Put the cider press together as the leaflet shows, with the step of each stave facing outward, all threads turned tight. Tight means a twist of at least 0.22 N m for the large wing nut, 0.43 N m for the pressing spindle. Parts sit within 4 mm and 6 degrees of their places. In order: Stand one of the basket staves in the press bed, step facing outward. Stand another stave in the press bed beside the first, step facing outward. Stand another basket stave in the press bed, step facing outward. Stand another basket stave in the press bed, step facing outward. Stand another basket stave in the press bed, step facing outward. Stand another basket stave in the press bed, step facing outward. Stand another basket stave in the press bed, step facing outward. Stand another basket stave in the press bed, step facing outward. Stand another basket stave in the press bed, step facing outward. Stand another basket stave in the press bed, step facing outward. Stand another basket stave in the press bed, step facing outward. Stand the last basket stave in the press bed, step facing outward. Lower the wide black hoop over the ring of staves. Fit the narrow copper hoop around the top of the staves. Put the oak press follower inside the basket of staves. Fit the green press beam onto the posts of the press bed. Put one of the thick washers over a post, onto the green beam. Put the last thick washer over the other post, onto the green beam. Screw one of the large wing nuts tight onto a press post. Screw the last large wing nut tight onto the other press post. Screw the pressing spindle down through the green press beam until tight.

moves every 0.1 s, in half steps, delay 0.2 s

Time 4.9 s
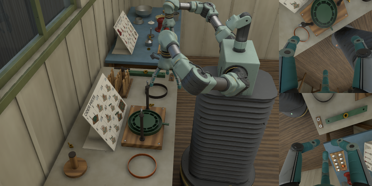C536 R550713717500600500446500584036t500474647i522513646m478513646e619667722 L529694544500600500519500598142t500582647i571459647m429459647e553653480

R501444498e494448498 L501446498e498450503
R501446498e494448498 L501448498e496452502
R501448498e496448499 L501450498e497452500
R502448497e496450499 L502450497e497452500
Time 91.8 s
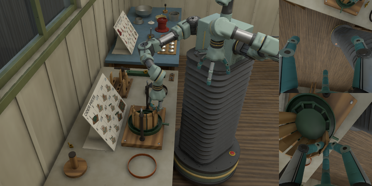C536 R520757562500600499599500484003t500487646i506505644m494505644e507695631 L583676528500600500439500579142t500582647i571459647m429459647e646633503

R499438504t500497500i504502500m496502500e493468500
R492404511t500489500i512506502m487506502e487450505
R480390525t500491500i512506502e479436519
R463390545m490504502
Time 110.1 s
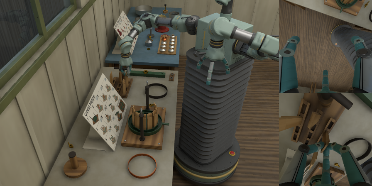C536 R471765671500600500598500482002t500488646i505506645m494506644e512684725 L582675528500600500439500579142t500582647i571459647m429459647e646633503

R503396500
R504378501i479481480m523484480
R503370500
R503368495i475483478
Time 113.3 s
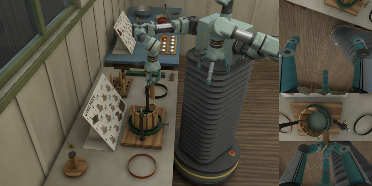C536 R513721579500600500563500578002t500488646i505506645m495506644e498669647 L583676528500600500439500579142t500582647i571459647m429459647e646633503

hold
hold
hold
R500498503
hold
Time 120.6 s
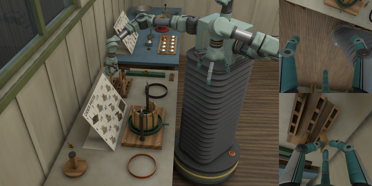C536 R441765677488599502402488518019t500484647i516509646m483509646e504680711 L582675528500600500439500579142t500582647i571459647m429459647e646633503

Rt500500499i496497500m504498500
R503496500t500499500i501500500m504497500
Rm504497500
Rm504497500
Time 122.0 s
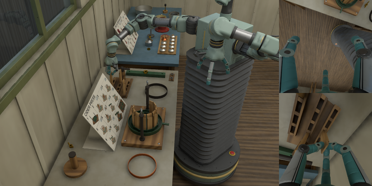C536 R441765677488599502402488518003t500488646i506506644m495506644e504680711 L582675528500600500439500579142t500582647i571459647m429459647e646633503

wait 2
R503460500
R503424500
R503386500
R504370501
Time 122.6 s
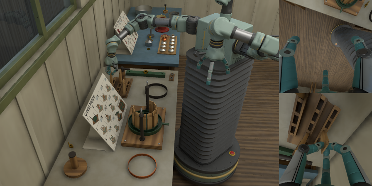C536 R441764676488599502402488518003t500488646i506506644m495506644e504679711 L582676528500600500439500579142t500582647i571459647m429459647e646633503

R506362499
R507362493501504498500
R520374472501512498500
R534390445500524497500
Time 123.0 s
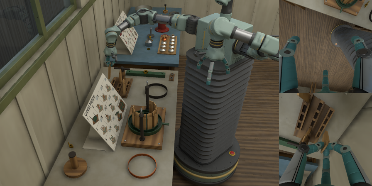C536 R441743676487599501402487518002t500488646i506506644m495506644e506671716 L583675528500600500439500579142t500582647i571459647m429459647e646633503

R552424416500536497500
R564454396500546497500
R571478386501552496500e475478441
R573488383498554496500
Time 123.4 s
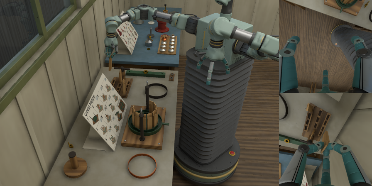C536 R446724669489599502405489530002t500488646i506506644m495506644e505664714 L582675528500600500439500579142t500582647i571459647m429459647e646633503

R573492383498554496500
R575492384498554496500
R575492384498554496500
R575492384497554498500
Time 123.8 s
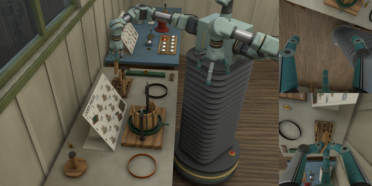C536 R458721648492600505419491558002t500488646i506506644m495506644e501661705 L582676528500600500439500579142t500582647i571459647m429459647e646633503

R573492383497554498500
R572492384497554498500
R572492384497554498500
R573492385496554499500
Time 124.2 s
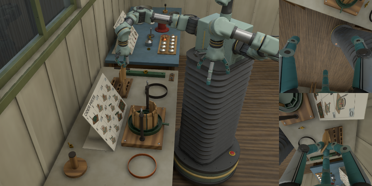C536 R470720628496600506442493581002t500488646i506506644m495506644e497660691 L583675528500600500439500579142t500582647i571459647m429459647e646633503

R573492385496554499500
R573494385496552499500
R578496389496554499500
R585500396496554499500
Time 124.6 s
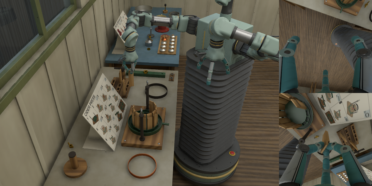C536 R483719607498600505471495596002t500488646i506506644m495506644e495661674 L583676528500600500439500579142t500582647i571459647m429459647e646633503

R588504413494550501500
R581506430494544501500
R556504459496528499500
R527500482498514499500
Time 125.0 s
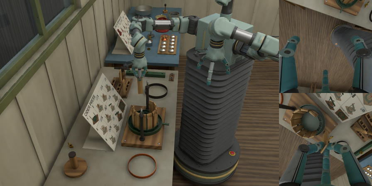C536 R497720588500600503503497600002t500488646i506506644m495506644e496664657 L583676528500600500439500579142t500582647i571459647m429459647e646633503

hold
R500498503
hold
hold
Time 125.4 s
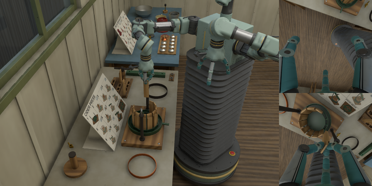C536 R504720582500600502515498599002t500488646i506506644m495506644e497666651 L583676528500600500439500579142t500582647i571459647m429459647e646633503

hold
R502498504
R501500506
hold
hold
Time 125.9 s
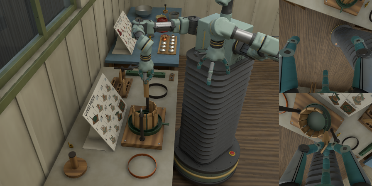C536 R504721582500600502515498599002t500488646i506506644m495506644e497666651 L583676528500600500439500579142t500582647i571459647m429459647e646633503

hold
R500510503496502502500
R500528503495502504500e497534505
R502554504
R502572504498502503500
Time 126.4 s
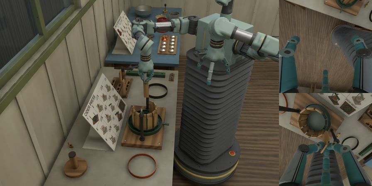C536 R504721582500600501515499599002t500488646i506506644m495506644e497666652 L583676528500600500439500579142t500582647i571459647m429459647e646633503

R502590504
R502598501
R502592501
R502578501
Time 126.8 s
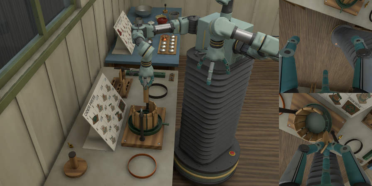C536 R504733583498600500517501599002t500488646i506506644m495506644e496675653 L583676528500600500439500579142t500582647i571459647m429459647e646633503

R500558503
R502544504
R502536504
R503532502
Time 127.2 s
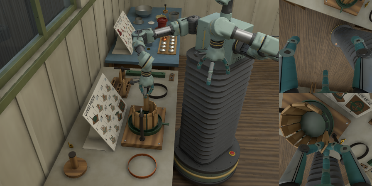C536 R504748582498600500517501599002t500488646i506506644m495506644e497685653 L583676528500600500439500579142t500582647i571459647m429459647e646633503

R502532501
R502530501
R500520503
R500510503
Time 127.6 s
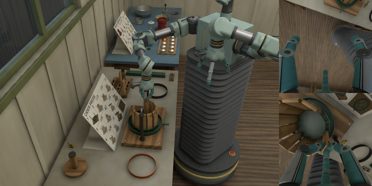C536 R504755583498600500517501599002t500488646i506506644m495506644e498689653 L583676528500600500439500579142t500582647i571459647m429459647e646633503

hold
hold
Rt500518489i482488486m518487485
R500500503t500506497i493496496m507495496
Rt500499500i501500500m499500500
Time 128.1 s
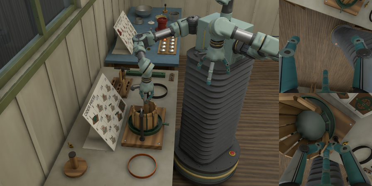C536 R504758583498600500517501599002t500488646i506506644m495506644e498691653 L583676528500600500439500579142t500582647i571459647m429459647e646633503

R500494503t500498500i502501500m498501500
R500468503t500498500i502502500m498502500
R502436501t500497500i503502500m497502500
R502402501t500488499i511505501m488506501
R502382501t500490500i512505502m487505502
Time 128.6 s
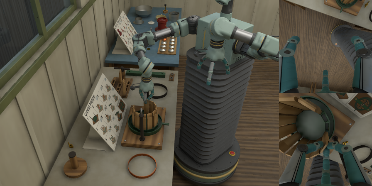C536 R504755583498600500517501599009t500484646i508507644m493507644e498690653 L583676528500600500439500579142t500582647i571459647m429459647e646633503

R501370506i510504502m489504502
R498368510500506500500i506502501m494502501e495426504
R482384536501522498500i503501501
R466408566501540498500m498500500
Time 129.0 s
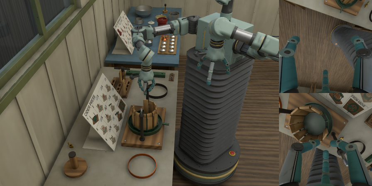C536 R504735583498600499517501599032t500474646i520512646m480512646e496678653 L583676528500600500439500579142t500582647i571459647m429459647e646633503

R448446595501558498500
R441478612500568500500i501500500
R438510620500574500500
R436526619500576500500
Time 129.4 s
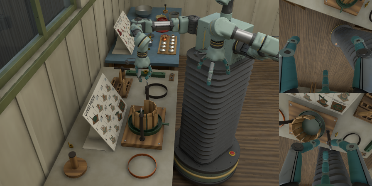C536 R497720594498600500541501591035t500474646i522513647m478513646e495669662 L583676528500600500439500579142t500582647i571459647m429459647e646633503

R439542614500576500500
R440552609500576500500
R442560606500574500500
R443564605498574499500
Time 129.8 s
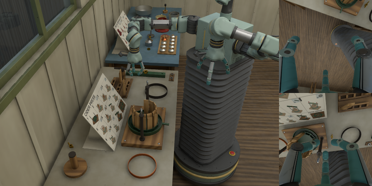C536 R486726615498600500578501563036t500474646i522513646m478513646e495673682 L583675528500600500439500579142t500582647i571459647m429459647e646633503

R445564606500574500500
R445566606500574500500
R446570601500570500500
R451578590500564500500
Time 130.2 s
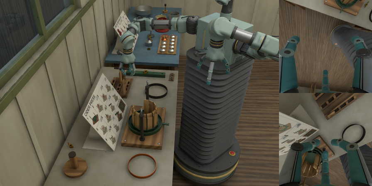C536 R476737633499600500598500522036t500474646i522513646m478513646e499680698 L583675528500600500439500579142t500582647i571459647m429459647e646633503

R464586568500548500500
R480586542500530500500
R493560520499514502500
hold
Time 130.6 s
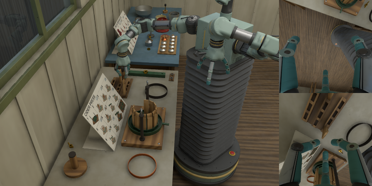C536 R467752648500600500599500486036t500474646i522513646m478513646e503686708 L583675528500600500439500579142t500582647i571459647m429459647e646633503

R502504501
R503496500502500501500
hold
hold
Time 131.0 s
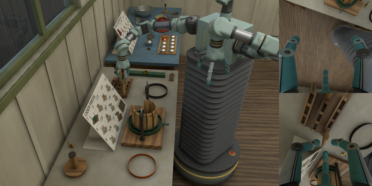C536 R467758650500600500598500482036t500474646i522513646m478513646e504689709 L583676528500600500439500579142t500582647i571459647m429459647e646633503

R503512500t500504500i497498500m503498500
R503526500t500505500i496498500m504498500
R504538498i496498500m504498500
R504538498t500505500i496498500m504498500
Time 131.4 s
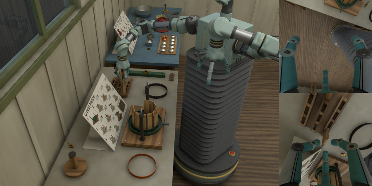C536 R467759650500600501598500482032t500476646i521512647m479512646e504690709 L583675528500600500439500579142t500582647i571459647m429459647e646633503

R503524500t500505500i496498500m504498500
Rt500505500i496498500m504498500
R503500500t500505500i496497500m504498500
Rt500505500i496497500m504498500
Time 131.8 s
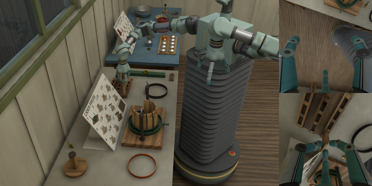C536 R467765649500600501598500482021t500482646i517510647m484510646e504693708 L582676528500600500439500579142t500582647i571459647m429459647e646633503

Rt500505500i496497500m504497500
Rt500499500i495497500m504497500
Rt500499500i500500499m505497500
Ri501500499m505496499
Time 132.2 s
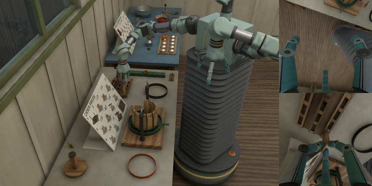C536 R467765649500600501598500482013t500487647i513508647m488508647e504693708 L583675528500600500439500579142t500582647i571459647m429459647e646633503

Rm505496499
Rt500506497i494496497m506496496
Rt500516491i481489489m516490488
Rt500524485i473484480m525485479
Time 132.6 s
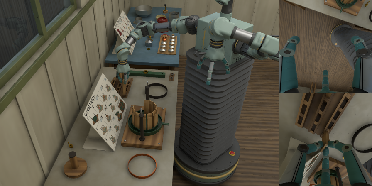C536 R467765649500600501598500482010t500485647i513507646m492505647e504693708 L583675528500600500439500579142t500582647i571459647m429459647e646633503

R502496501t500526484i476484480m524483478
Rt500525485i478485482m524483479
Rt500524485i476485480m523483479
Rm523482479
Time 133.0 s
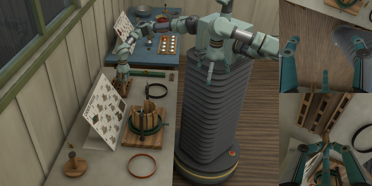C536 R467765649500600501598500482002t500488646i506505644m495505645e504693708 L583675528500600500439500579142t500582647i571459647m429459647e646633503

R503494500
Rm525483477
hold
hold
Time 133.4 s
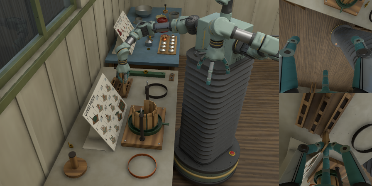C536 R467765649500600501598500482002t500488646i506505644m495505645e504693708 L583675528500600500439500579142t500582647i571459647m429459647e646633503

R503462500
R503424500
R501386498
R503370500
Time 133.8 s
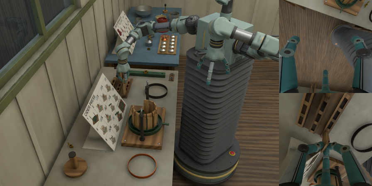C536 R467762649500600501598500482002t500488645i506505644m495505645e504692708 L582676528500600500439500579142t500582647i571459647m429459647e646633503

R504362498498498499500
R506362495498492499500
R515374472500474500500
R526392445500450500500
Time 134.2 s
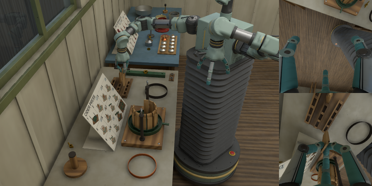C536 R467740649499600500598501482002t500488645i506505644m495505645e503683710 L583675528500600500439500579142t500582647i571459647m429459647e646633503

R536426418500428500500
R541458407501416498500
R543482401501412498500
R546492400500410500500
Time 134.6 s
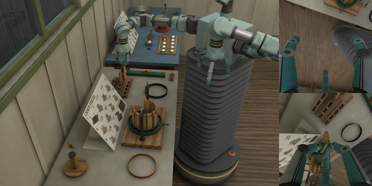C536 R471723639499600500599501514002t500488645i506505644m495505645e501674705 L583675528500600500439500579142t500582647i571459647m429459647e646633503

R546494400499410502500
R546494400499408502500
R543494401500408500500
R543494401500408500500
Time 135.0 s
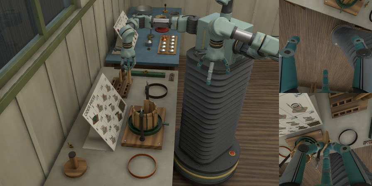C536 R479722621500600500577500564002t500488645i506505644m495505645e497672691 L583676528500600500439500579142t500582647i571459647m429459647e646633503

R544494399498410499500
R546494400498410499500
R546494400498410499500
R544494403499410502500
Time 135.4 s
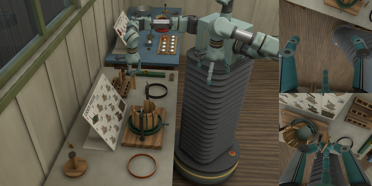C536 R486721603500600500531500595002t500488645i506505644m495505645e495669675 L583676528500600500439500579142t500582647i571459647m429459647e646633503

R540496408499416502500
R535496422499428502500e514494414
R524496448500452500500
hold
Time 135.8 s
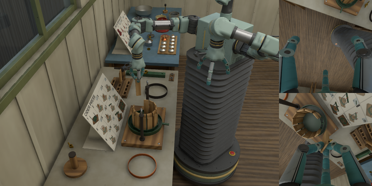C536 R493721586500600500479500598002t500488645i506505644m495505645e496665659 L583676528500600500439500579142t500582647i571459647m429459647e646633503

hold
hold
hold
hold
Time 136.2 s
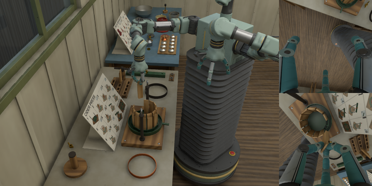C536 R495721581500600500464500593002t500488645i506505644m495505645e497665652 L583676528500600500439500579142t500582647i571459647m429459647e646633503

hold
hold
R500498503
hold
hold
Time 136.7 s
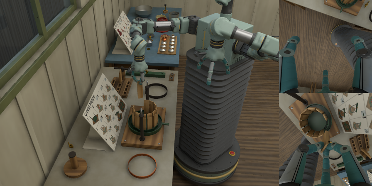C536 R495721581500600500464500593002t500488645i506505644m495505645e497665652 L583676528500600500439500579142t500582647i571459647m429459647e646633503

R502512504496500502500
R504530505495500504500
R503556507
R502572504496500502500
R502590504
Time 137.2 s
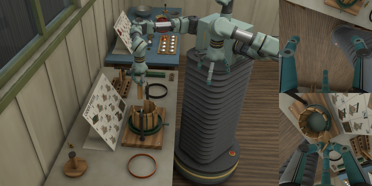C536 R495724582499600498464501593002t500488645i506505644m495505645e496667653 L583676528500600500439500579142t500582647i571459647m429459647e646633503

R503596502
R500590503
R502576501
R502558501
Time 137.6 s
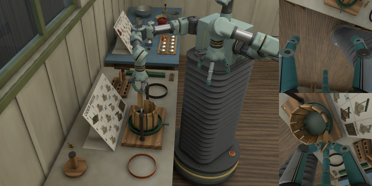C536 R495740582499600497464502593002t500488645i506505644m495505645e496676654 L583676528500600500439500579142t500582647i571459647m429459647e646633503

R503544502
R500534503
R500532503
R502532501
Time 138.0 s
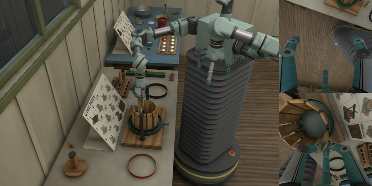C536 R495751582499600497464502593002t500488645i506505644m495505645e497683654 L583676528500600500439500579142t500582647i571459647m429459647e646633503

R502532501
R503522502
hold
hold
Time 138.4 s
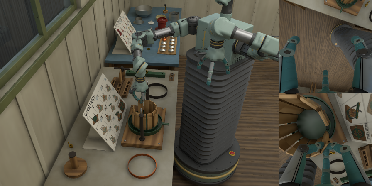C536 R495757582498600497464502593002t500488645i506505644m495505645e497687653 L583676528500600500439500579142t500582647i571459647m429459647e646633503

hold
R500500503t500518490i481488486m520487484
Rt500506497i493496496m507495496
Rt500499500i501500500m499500500
R500494503t500498500i502501500m498501500
R500470503t500497500i502501500m498501500
R500440503t500497500i503502500m497502500
